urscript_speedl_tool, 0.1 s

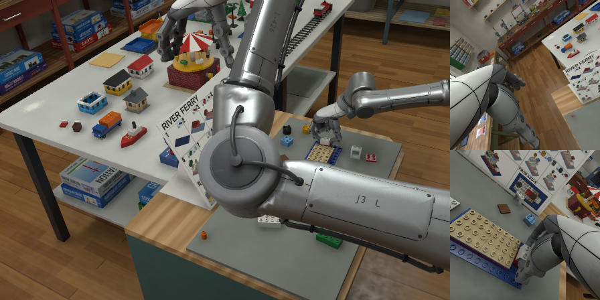R 277 903 1217, 8 100 -3, -87 8 48, 14, tips 16 30 122, 18 71 123, 7 48 68, -11 47 60. L -65 358 765, 0 100 0, 91 0 -42, 104, tips 9 10 133, 25 -112 135, 6 -113 135, -11 -113 131. Base. Camera 957, -4 60 80, 100 6 0

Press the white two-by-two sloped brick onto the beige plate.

speedl(in_tool([0.015, 0.004, 0.009, 0.00, 0.00, 0.00]), a=5) # right
rq_move(255) # right
set_thumb([0.000, 0.000, 0.000]) # right
set_index([0.000, 0.000, 0.000]) # right
set_middle([0.000, 0.000, 0.000]) # right
set_ring([0.000, 0.000, 0.000]) # right
speedl(in_tool([0.000, 0.000, 0.000, 0.00, 0.00, 0.00]), a=5) # left
rq_move(0) # left
set_thumb([0.000, 0.000, 0.000]) # left
set_index([0.000, 0.000, 0.000]) # left
set_middle([0.000, 0.000, 0.000]) # left
set_ring([0.000, 0.000, 0.000]) # left
set_base([0.000, 0.000, 0.00])
